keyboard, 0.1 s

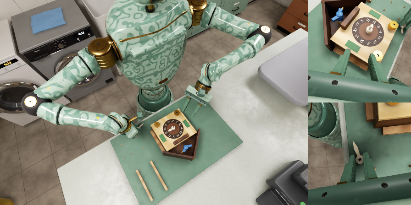R -140 771 266, 28 94 22, 62 0 -78, 16. L 117 689 312, -41 74 -53, -79 0 62, 40. Base. Camera 808, -6 88 47, 100 7 0

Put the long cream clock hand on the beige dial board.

R> x16 L> d10 f5 w9
